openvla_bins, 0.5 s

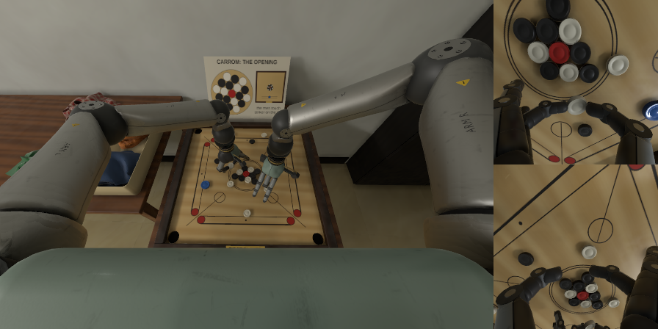R 102 60 701, 0 54 84, -51 73 -47, 37, tips 0 -28 129, 23 101 130, 0 26 130, -23 103 129. L -71 6 765, 4 49 87, -74 60 -31, 24, tips 0 23 129, 23 -83 143, 0 -18 130, -23 -81 144. Base. Head 0 57. Camera 677, 0 -54 -84

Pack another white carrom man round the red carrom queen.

128 128 128 128 128 128 75 128 128 128 128 128 128 128 128 128 128 128 128 130 133 128 129 127 124 18 128 128 128 128 133 130 128 128 128 128 129 128 128 128 128 128 128
